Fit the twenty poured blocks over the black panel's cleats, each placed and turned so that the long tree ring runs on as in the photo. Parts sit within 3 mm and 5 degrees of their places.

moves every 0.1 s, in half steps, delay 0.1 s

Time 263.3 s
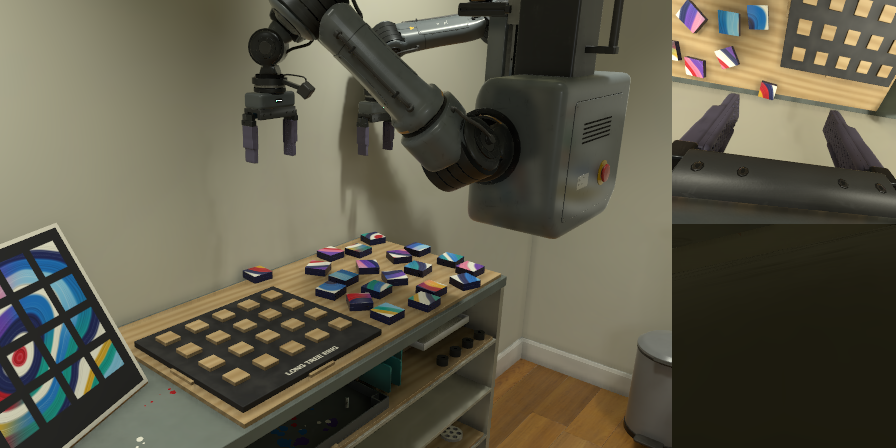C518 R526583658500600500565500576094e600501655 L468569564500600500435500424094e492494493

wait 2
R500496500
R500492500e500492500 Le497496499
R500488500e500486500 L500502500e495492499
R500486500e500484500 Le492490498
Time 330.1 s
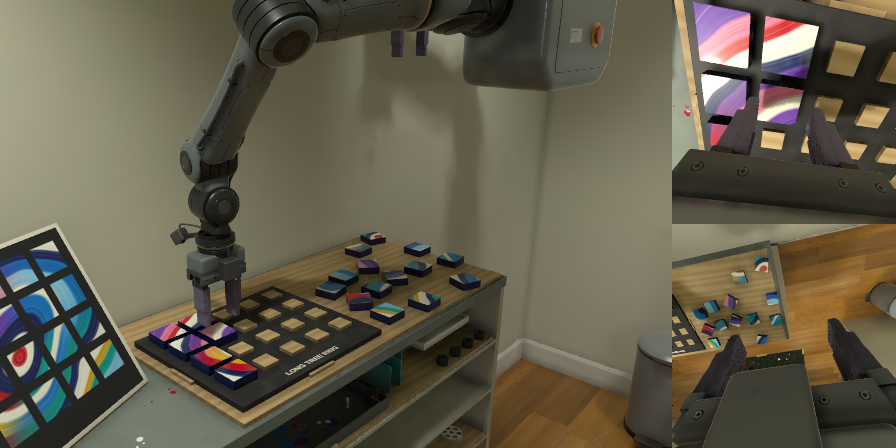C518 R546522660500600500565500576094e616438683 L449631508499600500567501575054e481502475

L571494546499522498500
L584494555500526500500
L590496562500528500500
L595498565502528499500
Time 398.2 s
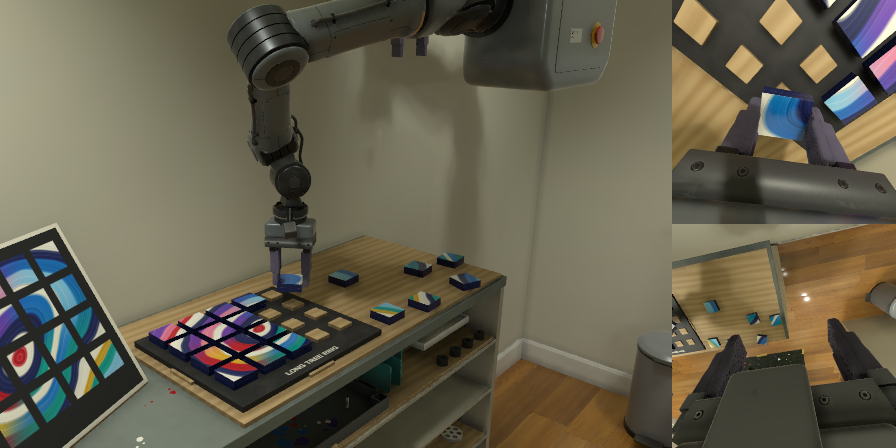C518 R546522661500600500565500576094e616438683 L479628541500600500401500511049e478511483

L472506468500420500500e506488484
L475506470500426500500
L476504474500434500500
L484504480500450500500
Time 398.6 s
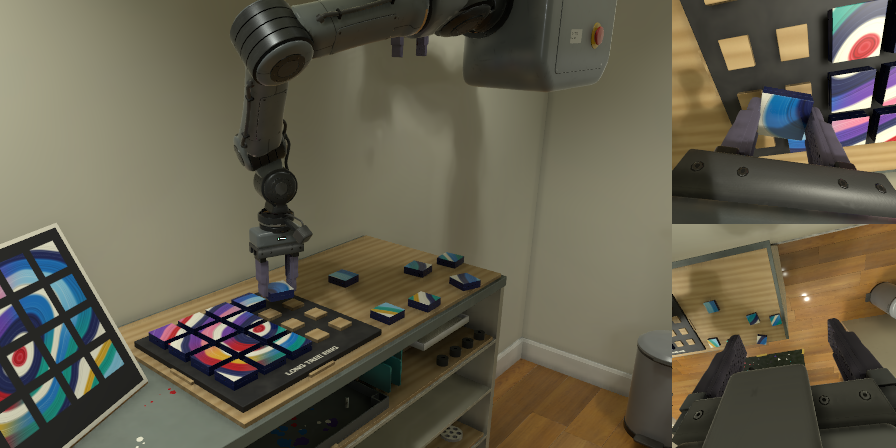C518 R546522661500600500565500576094e616439683 L473629533500600500416500445049e480509479

L490504488500468500500
L494502493500484500500
hold
hold
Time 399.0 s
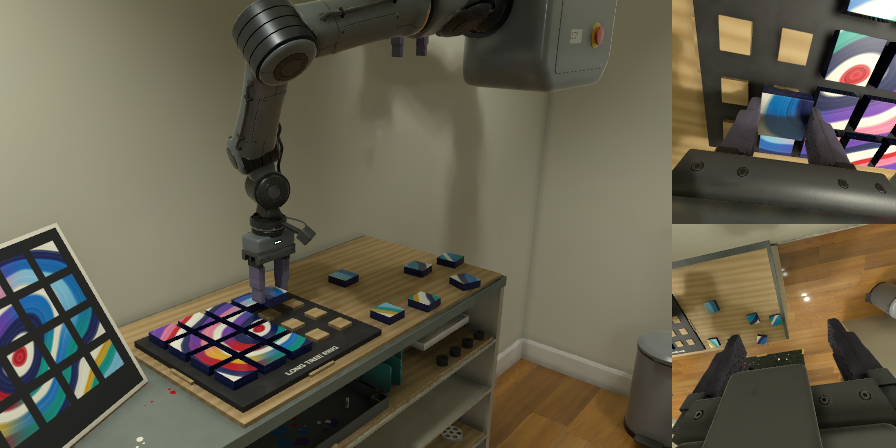C518 R546522661500600500565500576094e616438683 L470630530500600500434500424049e481509477

hold
L502520499500500500500
L502538499
L502536501
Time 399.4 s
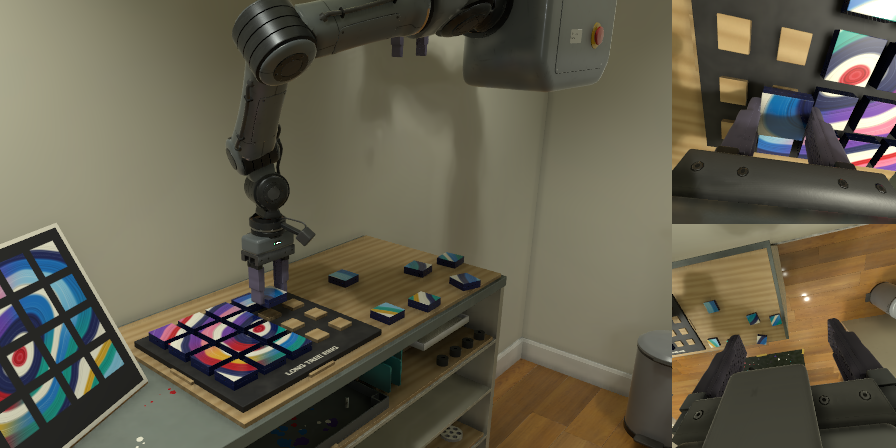C518 R546522661500600500565500576094e616438683 L470630530500600500435500424049e480509478

L500524500
L500518500
L500514500
hold
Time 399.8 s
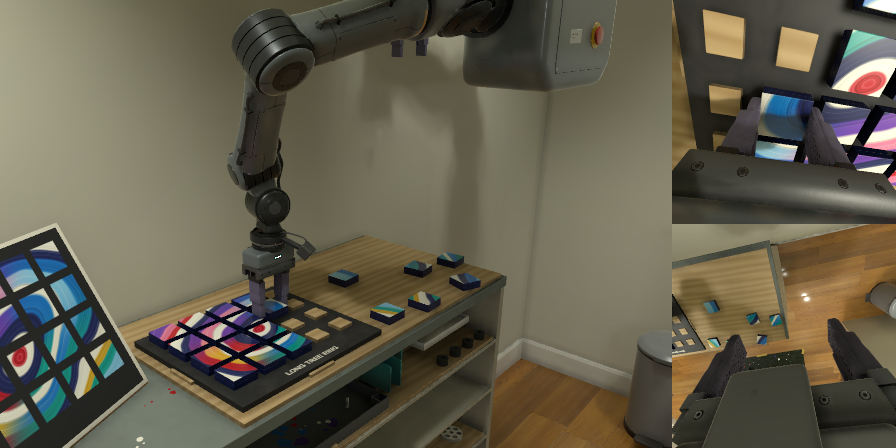C518 R546522661500600500565500576094e616438683 L470638530500600500435500424049e480513480

hold
hold
L502500499500500500510
L502500499500500500505
hold
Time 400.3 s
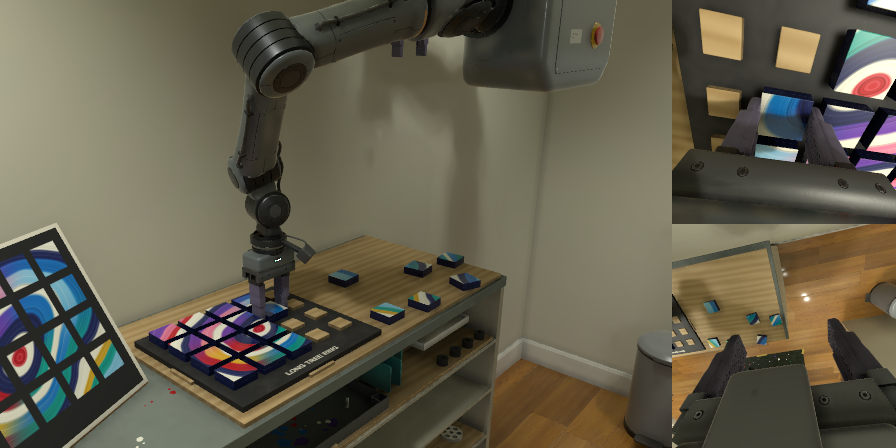C518 R546522661500600500565500576094e616438683 L470639530500600500435500424049e480513481

hold
L498494501
L498484501
L498472501
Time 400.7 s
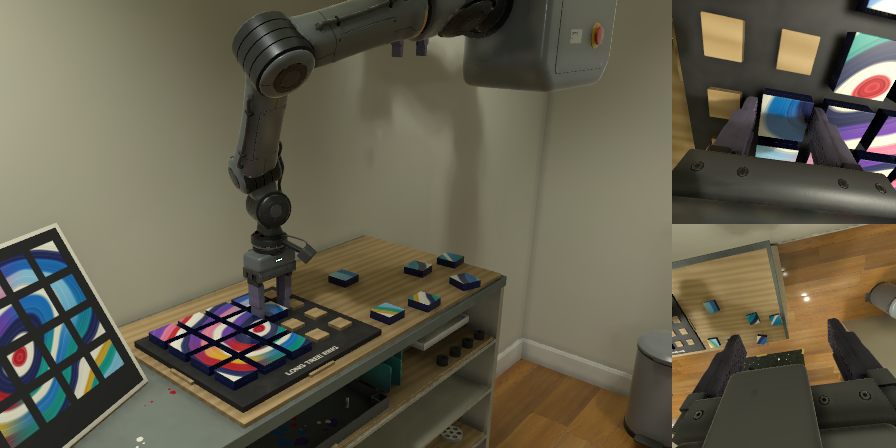C518 R546522661500600500565500576094e616438683 L470639530500600500435500424054e480513480

L500464500
L508468506500504500510
L524484518500510500500
L544494538500518500500
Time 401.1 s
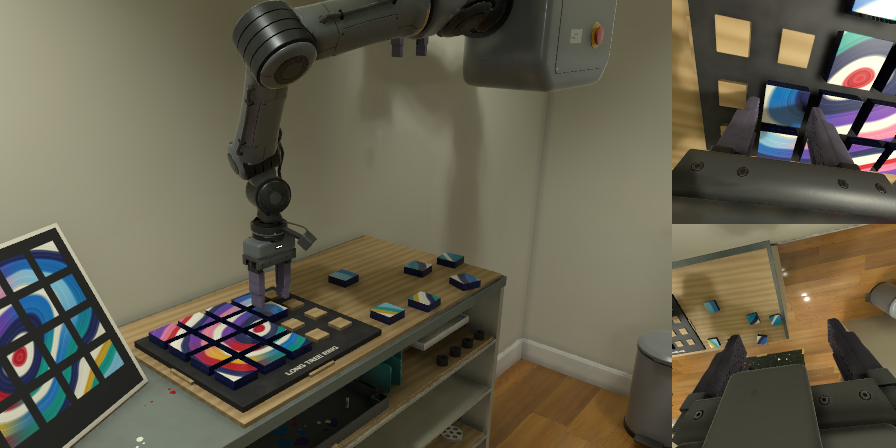C518 R546522661500600500565500576094e616438683 L470632530500600500434500425054e481510478

L566496556499526498500e484518533
L581496567499532498500e480524547
L590496576500538500500
L599496580500542500500
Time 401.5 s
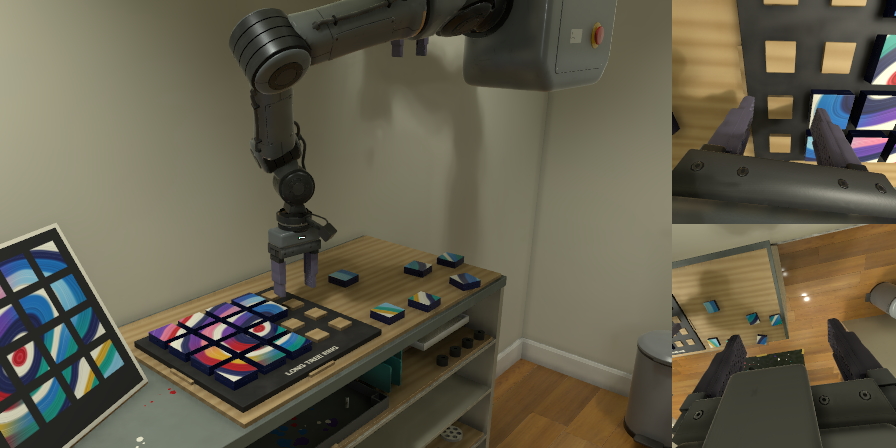C518 R546522661500600500565500576094e616438683 L484630542500600500421500439064e478513484

L600496582500542500500
L598498581500540500500e484550598
L598500581500540500500e490550613
L598500581500540500500e501552622
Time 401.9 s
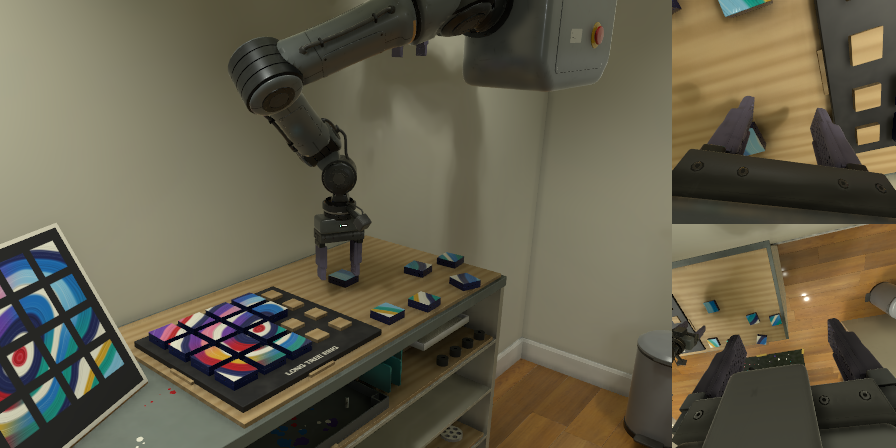C518 R546522660500600500565500576094e616438683 L506630559500600500406500467064e474524502

L599502580500540500500e514552629
L599504580500542500500
L598506582500542500500
L598508581500540500500
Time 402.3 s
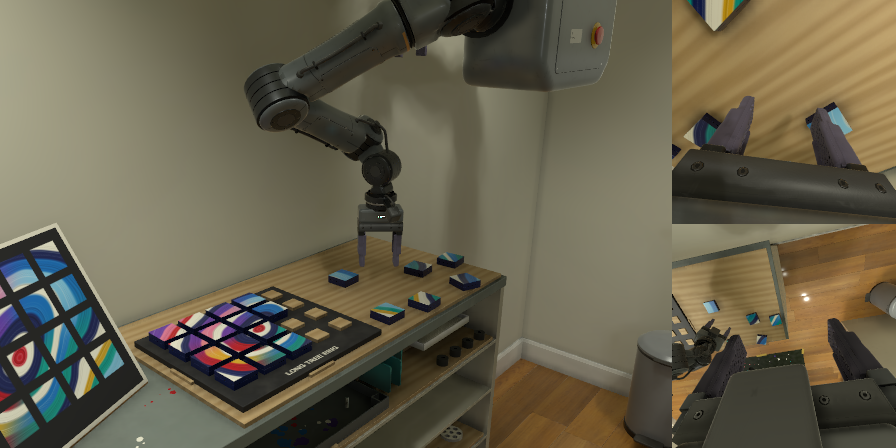C518 R546522661500600500565500576094e616438683 L528630577500600500400500498064e477535530

L600508582500540500500e557514642
L599510580500540500500e565500642
L596510583500542500500e578508621
L596510575499540498500e583514597
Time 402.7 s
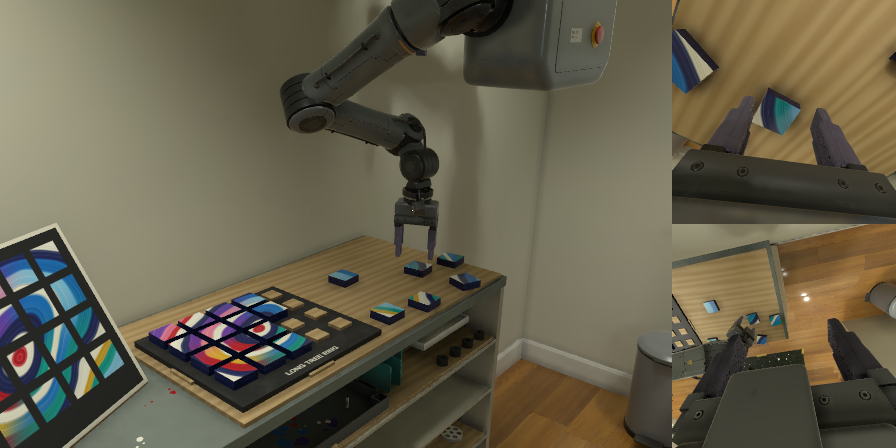C518 R546522661500600500565500576094e616438683 L549632596500600500404499529064e489540560

L588510569500536500500e583508581
L568508556500528500500
L549506540500520500500
L525504522500512500500
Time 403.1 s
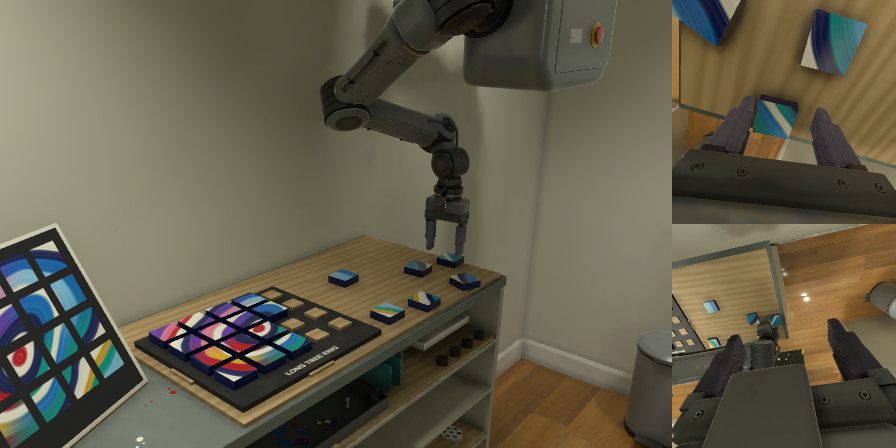C518 R546522661500600500565500576094e616438683 L569634611500600500416500554064e507542578

L511502509
hold
hold
L499516498
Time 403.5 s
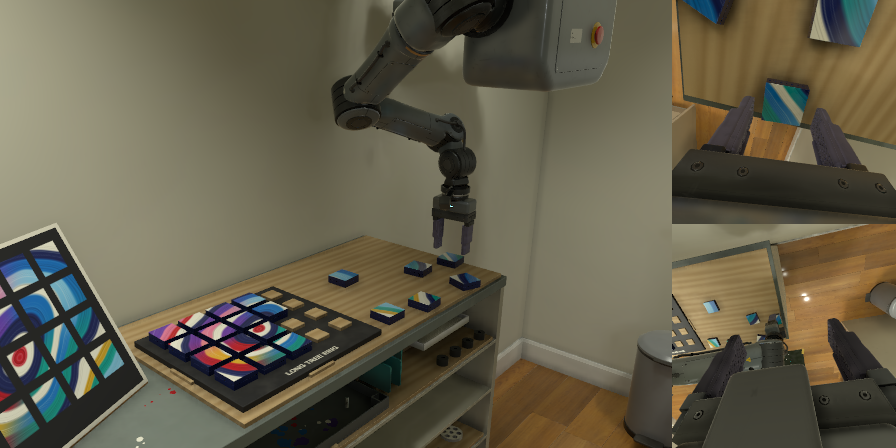C518 R546522661500600500565500576094e616438683 L572635614500600500419500558064e511542581

L499534498
L500534500
L501522502
L500510500
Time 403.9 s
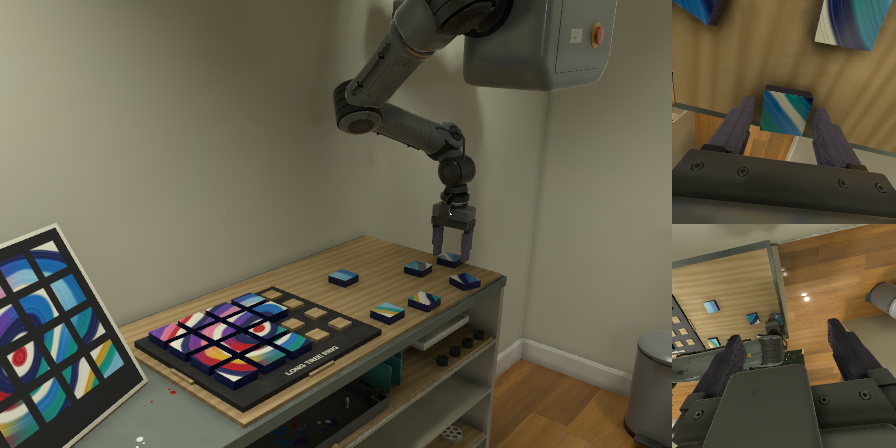C518 R546522660500600500565500576094e616438683 L572641614500600499419500558064e512544580

L500504500
hold
L500500500500500500476
hold
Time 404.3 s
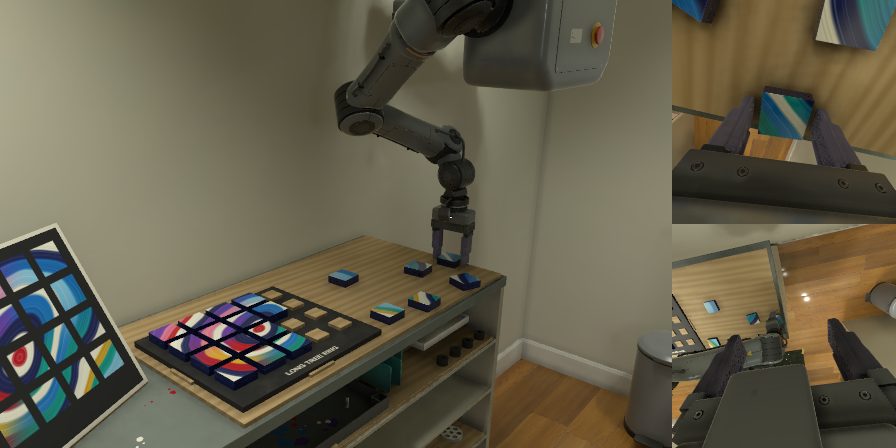C518 R546522661500600500565500576094e616438683 L572642614500600500419500558064e513545580

hold
hold
hold
hold
hold
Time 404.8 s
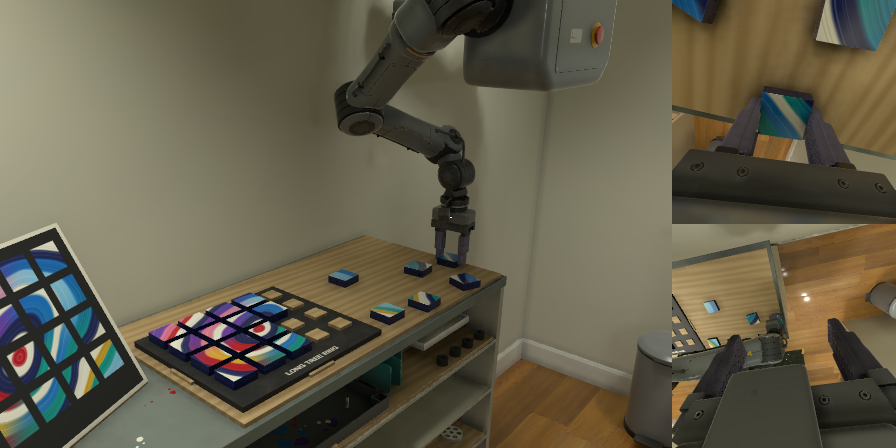C518 R546522661500600500565500576094e616438683 L572642614500600500419500558049e513545580

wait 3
L500476500
L497454497
L484458486
L470474469500500500500e459480489
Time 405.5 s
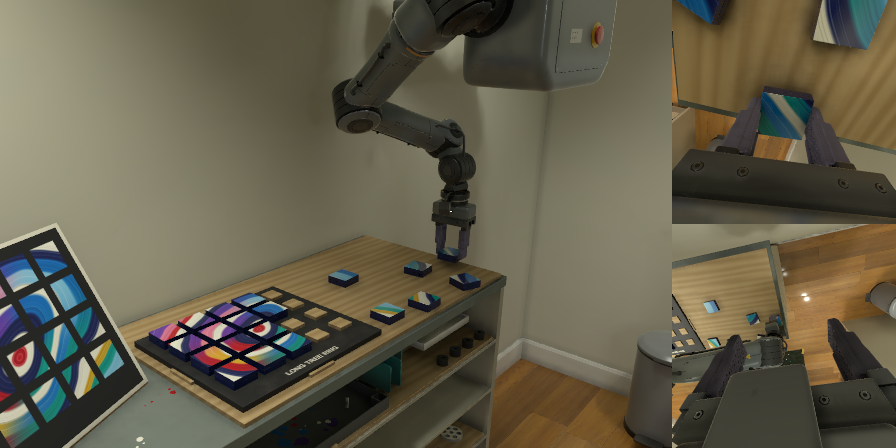C518 R546522661500600500565500576094e616438683 L572637613500600500419500558049e511543580

L452478449e439462484
L435476433500502500500e424460467
L421476420e415468441
L414480410498502501500e413472421
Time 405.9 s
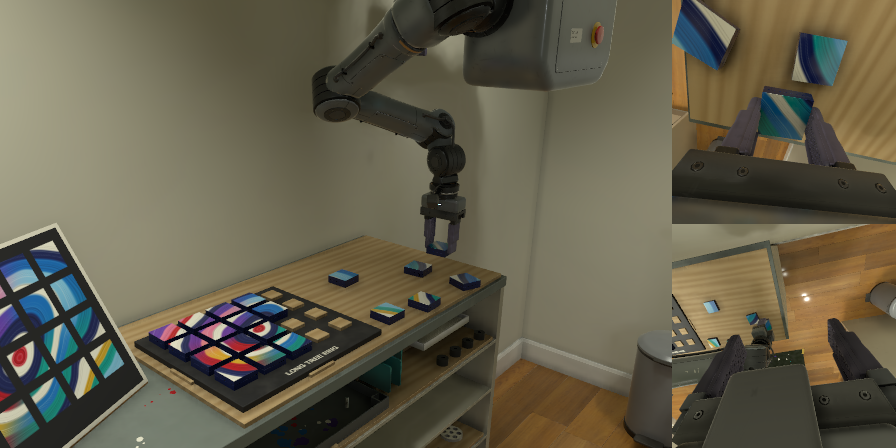C518 R546522661500600500565500576094e616438683 L562631603500600501419500559049e498536575

L412484408498504501500e417470405
L414490410e424476386
L414494408500502500500
L414496408500502500500
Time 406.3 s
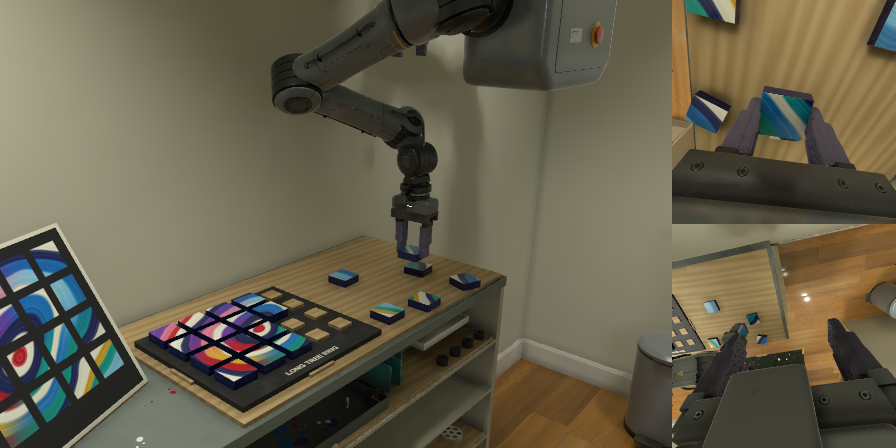C518 R546522661500600500565500576094e616438683 L545627586500600500420500560049e480530554

L412496410500504500500
L414500410e468450357
L414502408500502500500e484446355
L414504408500502500500e503450348
